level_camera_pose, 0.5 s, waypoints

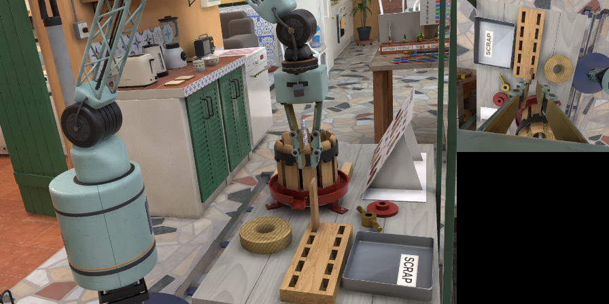R 154 454 1172, 1 100 -1, -93 1 37, 20. Base. Camera 690, -4 33 94, 99 13 0
R538614543501600499407501537020 B500500500

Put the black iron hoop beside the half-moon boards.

R532603571500600500407500537020
